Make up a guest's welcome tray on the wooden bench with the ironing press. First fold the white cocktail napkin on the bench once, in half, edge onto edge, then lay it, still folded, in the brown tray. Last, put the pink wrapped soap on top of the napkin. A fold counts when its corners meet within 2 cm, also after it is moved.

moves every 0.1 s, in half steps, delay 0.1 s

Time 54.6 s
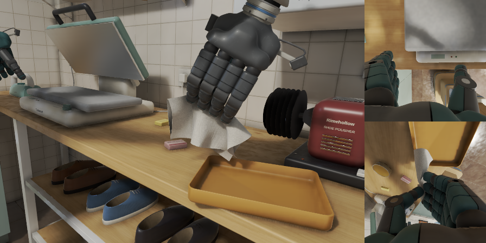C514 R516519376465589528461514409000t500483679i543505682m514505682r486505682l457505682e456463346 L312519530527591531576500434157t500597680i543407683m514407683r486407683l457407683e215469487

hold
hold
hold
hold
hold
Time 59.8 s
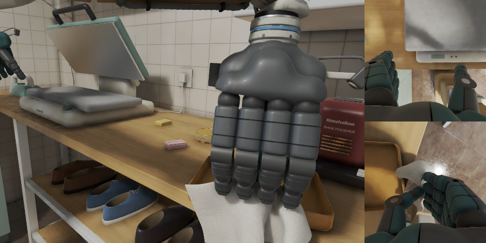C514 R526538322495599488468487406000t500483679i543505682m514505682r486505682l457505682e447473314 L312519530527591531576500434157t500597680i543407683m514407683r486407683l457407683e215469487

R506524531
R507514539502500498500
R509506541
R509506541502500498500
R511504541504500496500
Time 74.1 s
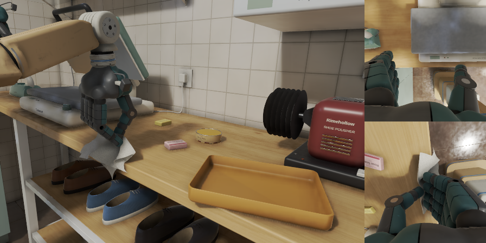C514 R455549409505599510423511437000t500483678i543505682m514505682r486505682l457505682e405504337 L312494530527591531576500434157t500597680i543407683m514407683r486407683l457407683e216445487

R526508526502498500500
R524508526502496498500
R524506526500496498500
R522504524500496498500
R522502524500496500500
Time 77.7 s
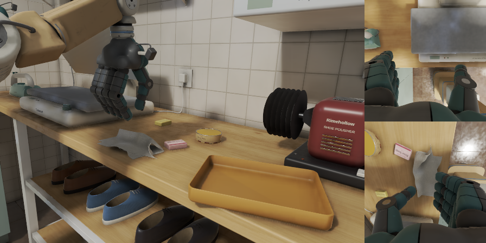C514 R463531419504599511437511423049t500461680i543536684m514536684r486536684l457536684e420496346 L312494531527591531576500434157t500597680i543407683m514407683r486407683l457407683e215445487

R500498496497398488500t500501500i500499500m500499500r500499500l500499500
R500498498497398488500t500505499i500498499m500498499r500498499l500498499
R500498498497396488500t500504500i500496500m500496500r500496500l500496500
R500496498497394488500t500505500
R500496496497396488500t500505500
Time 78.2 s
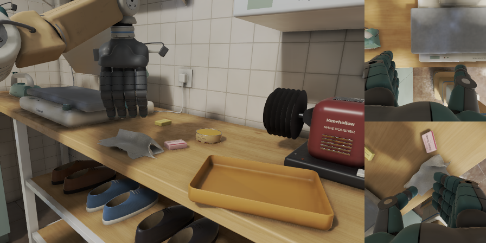C514 R463531419503599511520511402039t500466680i543531683m514531683r486531683l457531683e420496346 L312494530527591531576500434157t500597680i543407683m514407683r486407683l457407683e215445487

R500498496497396488500t500501500i500499500m500499500r500499500l500499500
R500498496497396488500t500504499i500498499m500498499r500498499l500498499
R500498496499398488500t500502500i500497500m500497500r500497500l500497500
R500498498499398488500i500499500m500499500r500499500l500499500
R498498498497396488500t500505499i500498500m500498500r500498500l500498500
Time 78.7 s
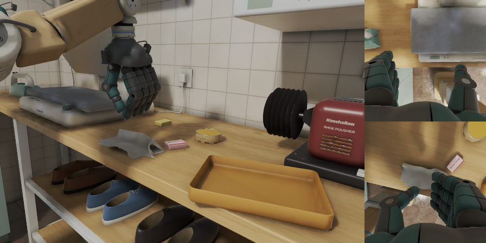C514 R464531419503599512593502462030t500471680i543526683m514526683r486526683l457526683e420496346 L312494531527591531576500434157t500597680i543407683m514407683r486407683l457407683e215445487

R498496498497396488500t500501500i500499500m500499500r500499500l500499500
R500498496497404490500t500503499i500498500m500498500r500498500l500498500
R506504494496442494500t500499500i500500501m500500501r500500501l500500501
R515510491496480496500i500501500m500501500r500501500l500501500
R525522486496498498500t500499501i500501500m500501500r500501500l500501500
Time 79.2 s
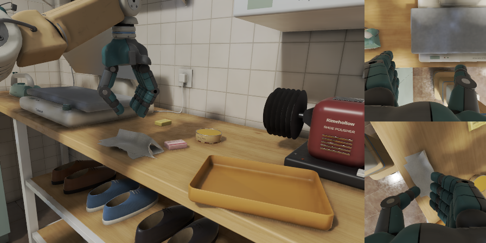C514 R464532419502599511589493545026t500473680i543525684m514525684r486525684l457525684e420496346 L312494531527591531576500434157t500597680i543407683m514407683r486407683l457407683e215445487

R536532481496502498500
R544540477494500498500
R546542476492500497500
R542540477494500496500
R533536483496500496500
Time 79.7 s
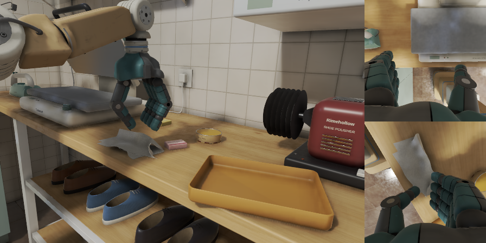C514 R475542414504600505589495546028t500472680i543525684m514525684r486525684l457525684e422495347 L312494530527591531576500434157t500597680i543407683m514407683r486407683l457407683e215445487

R521532488496500498500
R511528493498502500500
R502528496498502502500
R500528496498500502500
R500526498
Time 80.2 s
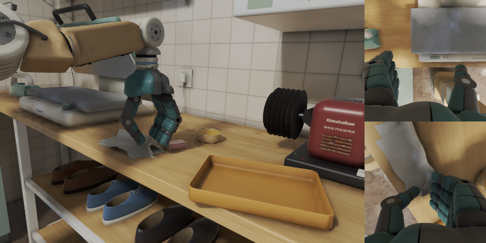C514 R479551412503600502589496546028t500472680i543525684m514525684r486525684l457525684e422495349 L312494530527591531576500434157t500597680i543407683m514407683r486407683l457407683e215445487

R500522498500500502500
R498516498
R500508498
R500508498
hold
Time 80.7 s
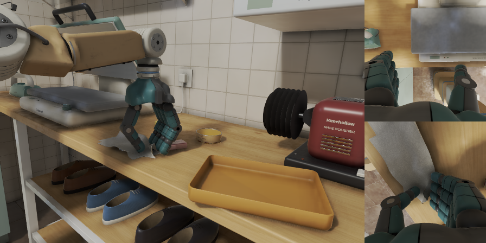C514 R479555412502600501589498546027t500472680i543525684m514525684r486525684l457525684e422495350 L312494530527591531576500434157t500597680i543407683m514407683r486407683l457407683e216445487

hold
hold
R498508496502500496500
R498508496504500494500t500497500i500503500m500503500r500503500l500503500
R496508496504500494500t500496500
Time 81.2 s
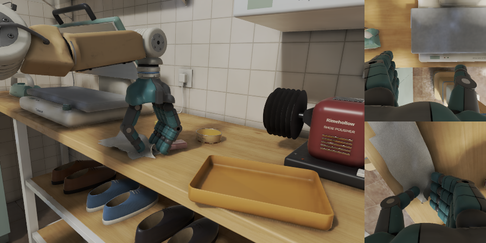C514 R479555412502600501589497546028t500472680i543525684m514525684r486525684l457525684e421495350 L312494531527591531576500434157t500597680i543407683m514407683r486407683l457407683e216446487

R494510496504500494500
R492510493t500492501i500504500m500504500r500504500l500504500
R490510493i500503500m500503500r500503500l500503500
R489510491500502502500t500485502i500507500m500507500r500507500l500507500
R487510491t500483502i500505500m500505500r500505500l500505500
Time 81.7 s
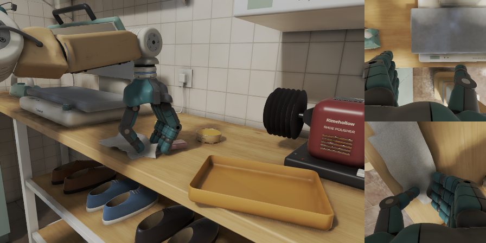C514 R479555412505600503588494546034t500471679i543530684m514530684r486530684l457530684e420496348 L312494531527591531576500434157t500597680i543407683m514407683r486407683l457407683e216446487

R489508491t500483502
R491510491t500484502
R493510491t500486502
hold
hold
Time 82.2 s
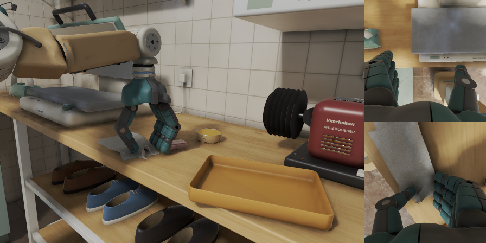C514 R477555411504600502589496546048t500461679i543535684m514535684r486535684l457535684e419497348 L312494530527591531576500434157t500597680i543407683m514407683r486407683l457407683e216445487

Rt500491502
Rt500492502
Rt500493503
R495504492
R495494492502500496500t500495502
R499482492504500494500
R501470490505500492500t500499501
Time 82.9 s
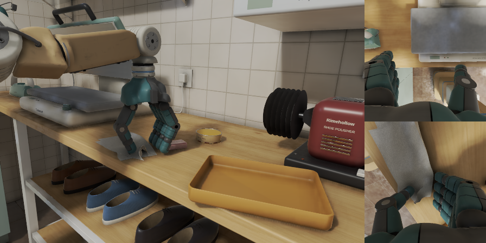C514 R477554411504600503589495546054t500455682i543535684m514535684r486535684l457535684e419497346 L312494531527591531576500434157t500597680i543407683m514407683r486407683l457407683e216445487

R510470479505498490500t500505499
R517482465507496489500i500502500m500502500r500502500l500502500
R521494460507496489500t500505498i500501500m500501500r500501500l500501500
R521500464507496487500t500504499
R516508479507498487500
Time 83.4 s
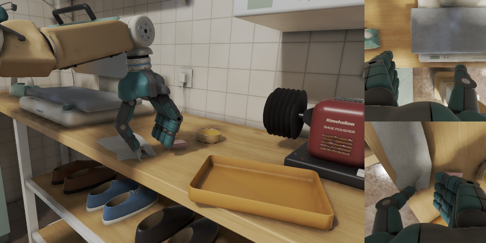C514 R481550404514599508586484548051t500459681i543536684m514536684r486536684l457536684e418496334 L312494530527591531576500434157t500597680i543407683m514407683r486407683l457407683e215445487

R507518492507500489500
R502518500507500490500
R500514500505500490500
R500510498
R500510498502500496500
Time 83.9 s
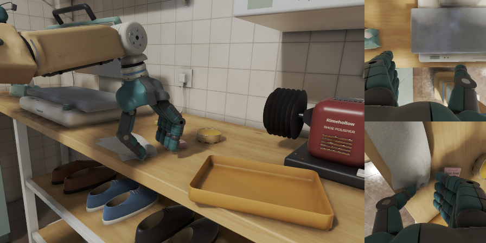C514 R483553403523596513584473547048t500462680i543536684m514536684r486536684l457536684e414498330 L312494530527591531576500434157t500597680i543407683m514407683r486407683l457407683e216446487

R502510498502500498500
Rt500498501
hold
R500508496t500497501
R498508494
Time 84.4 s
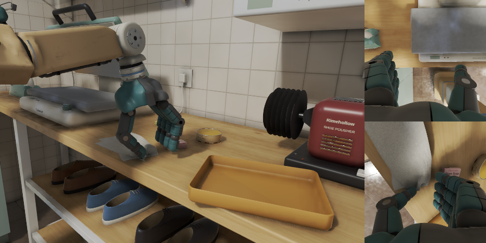C514 R483553403523596513584473547048t500463680i543536684m514536684r486536684l457536684e415498330 L312494531527591531576500434157t500597680i543407683m514407683r486407683l457407683e216446487

R495506490t500496501
R489506485
R485506483500500500500t500495501
R483506483t500494501
R485504485
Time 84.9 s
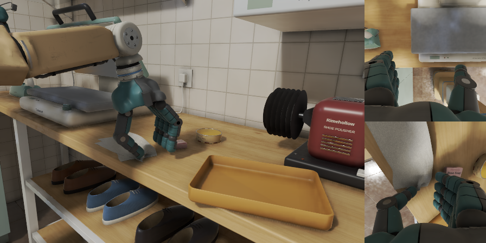C514 R481553401524596514584473547047t500463680i543536684m514536684r486536684l457536684e413499328 L312494531527591531576500434157t500597680i543407683m514407683r486407683l457407683e216446487

R489504487t500493502
R493506489
Rt500493502
Rt500492501
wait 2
R502506494t500491501i500501500m500501500r500501500l500501500
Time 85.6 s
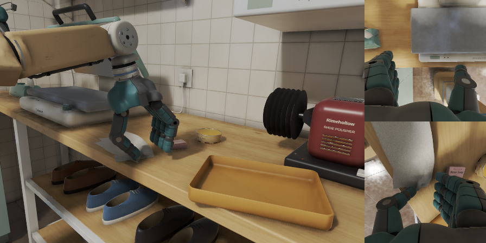C514 R479553400524596514584473547048t500462680i543536684m514536684r486536684l457536684e412499326 L312494531527591531576500434157t500597680i543407683m514407683r486407683l457407683e216446487

R508506495502502498500t500491501
R514506495502500496500t500491501
R520506496502500496500
R526508496502500494500t500495501
R530508498502500494500t500497501
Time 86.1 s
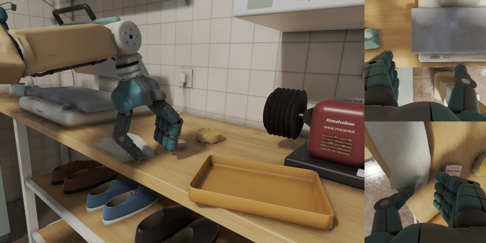C514 R482552401525596515584471547055t500456680i543537684m514537684r486537684l457537684e414498326 L312494530527591531576500434157t500597680i543407683m514407683r486407683l457407683e216446487

R530508498503500492500t500498501
R528508498505500492500t500499501
R522502498t500500501
R518494497502500494500t500498501i500503500m500503500r500503500l500503500
R510482499502502494500t500492501i500509500m500509500r500509500l500509500
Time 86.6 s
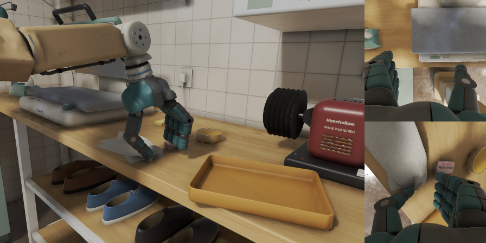C514 R490552401528595517582468546056t500455681i543537684m514537684r486537684l457537684e417496327 L312494531527591531576500434157t500597680i543407683m514407683r486407683l457407683e216446487

R498470498502506498500t500485500i500514500m500514500r500514500l500514500
R486470497502516502500t500484500i500517500m500517500r500517500l500517500
R478480498504528504500t500484499i500518500m500518500r500518500l500518500
R474492502506532506500t500484499i500518500m500518500r500518500l500518500
R474494502505532508500
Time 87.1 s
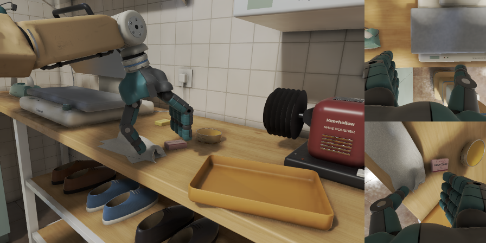C514 R487547401529595515589468532093t500439681i543558684m514558684r486558684l457558684e417496327 L312494530527591531576500434157t500597680i543407683m514407683r486407683l457407683e215445487

R472494502505534508500
R472494502505534508500t500495500
R470494502505536508500t500497500
R472494502505536508500
R472494502505534508500
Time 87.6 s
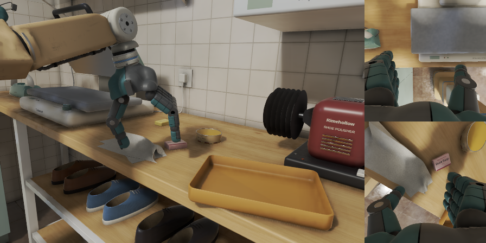C514 R478546402526596510597475496112t500430681i543567684m514567684r486567684l457567684e413499330 L312494530527591531576500434157t500597680i543407683m514407683r486407683l457407683e216445487

R474494500505532508500
R474494500505534508500
R472496500503534508500
R472494502505534508500
R472494502505534508500
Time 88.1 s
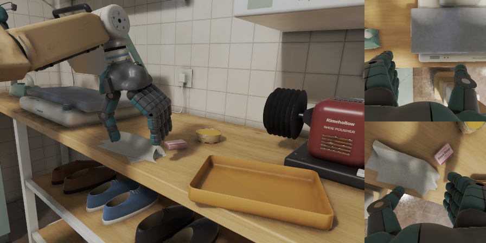C514 R471545403522597507592482464112t500429681i543567684m514567684r486567684l457567684e411501332 L312494530527591531576500434157t500597680i543407683m514407683r486407683l457407683e216445487

R472494500505534508500
R474494500505532508500
R474494500505534508500
R474494500505534508500
R472494500505534508500
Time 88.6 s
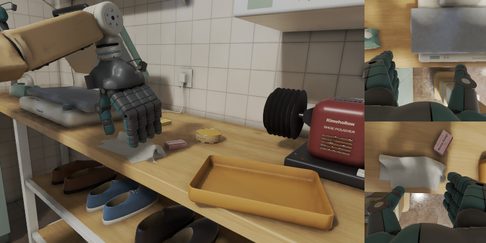C514 R463543404516598506576491436112t500429681i543567684m514567684r486567684l457567684e408502334 L312494530527591531576500434157t500597680i543407683m514407683r486407683l457407683e216445487

R472496500505536510500
R474496500505534508500
R476494500505532508500
R476494498503528508500
R482496499504522506500
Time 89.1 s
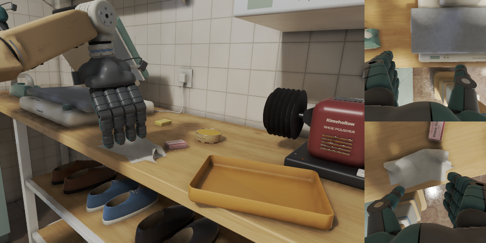C514 R457543405511599506554499416112t500429681i543567684m514567684r486567684l457567684e407504334 L312494530527591531576500434157t500597680i543407683m514407683r486407683l457407683e216445487

R490496499502514504500
hold
R500498498
hold
Rt500500499
R498504496t500501500
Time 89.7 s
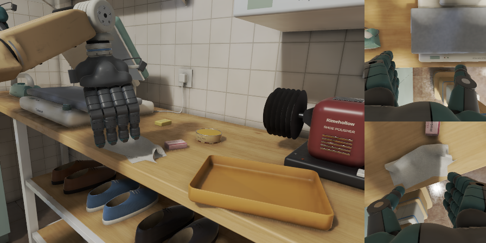C514 R455543405509599506547501412112t500429681i543567684m514567684r486567684l457567684e406504335 L312494531527591531576500434157t500597680i543407683m514407683r486407683l457407683e216445487

R496516494496498504500t500500499
R495528490491496507500t500502501
R497536490491496509500t500505501i500499500m500499500r500499500l500499500
R497536490493496508500t500501500
R497532492496498506500t500503500
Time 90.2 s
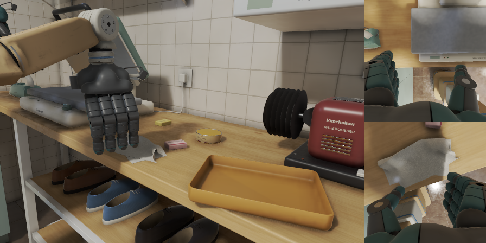C514 R454550403504600500549498413110t500432681i543567684m514567684r486567684l457567684e405505337 L312494531527591531576500434157t500597680i543407683m514407683r486407683l457407683e216445487

R498524494t500506500i500498500m500498500r500498500l500498500
R500520496t500499500i500501500m500501500r500501500l500501500
R500518496i500499500m500499500r500499500l500499500
R498514498
hold
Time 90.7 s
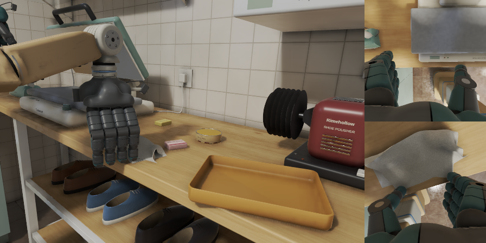C514 R453556403502600499550498413107t500433681i543566684m514566684r486566684l457566684e403506338 L312494530527591531576500434157t500597680i543407683m514407683r486407683l457407683e216445487

R500506496t500498500
R500506496t500498500
R500506496496500498500t500497500
hold
hold
R500506496498500500500
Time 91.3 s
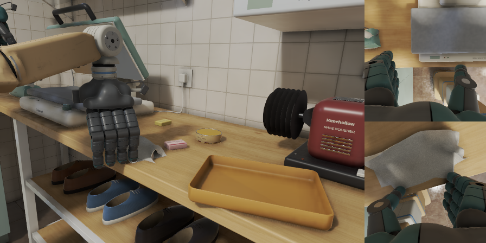C514 R453556403502600501550500413109t500431680i543566684m514566684r486566684l457566684e403506337 L312494530527591531576500434157t500597680i543407683m514407683r486407683l457407683e216446487

R500506496500500502500t500495500i500503500m500503500r500503500l500503500
R500506496500500502500t500494500i500504500m500504500r500504500l500504500
R500506496500500504500i500505500m500505500
R500506494502498504500t500491499i500508499m500508499r500506500l500506500
R500506494t500492499i500508499m500508499
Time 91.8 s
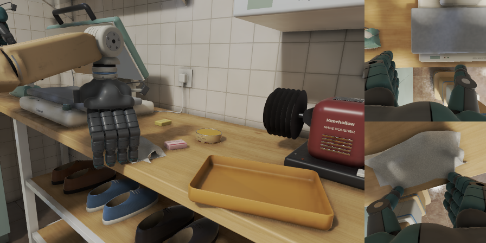C514 R453556403501600501551501414118t500425681i543569684m514569684r486569684l457569684e404505337 L312494531527591531576500434157t500597680i543407683m514407683r486407683l457407683e216446487

R500506494502498502500t500493499i500508499m500508499
Ri500508499m500508499r500504500l500504500
R498504496502498504500t500496500i500509499m500509499r500504500l500504500
Rt500496500i500509499m500509499
R498504496500498502500t500497500
